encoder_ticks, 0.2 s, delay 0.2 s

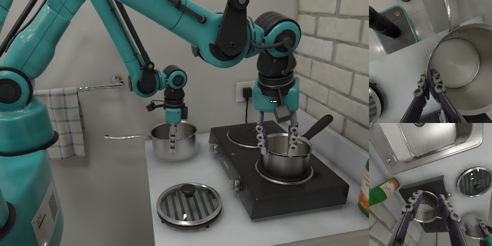R joints -3 34 122 11 79 -58, 652 -97 234, 18 19 -97, -86 50 -6, 42. L joints 12 42 159 -5 94 -22, 457 289 62, -8 6 -99, 18 98 5, 4. Torso joints 294. Camera 370 -642 550, 13 91 -39, 98 -17 -6
2012,2432,3435,2169,2947,1387,42,2184,2528,3857,1997,3115,1796,4,294

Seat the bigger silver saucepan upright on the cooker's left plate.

2012,2431,3435,2169,2947,1387,42,2185,2497,3832,1999,3115,1795,0,294
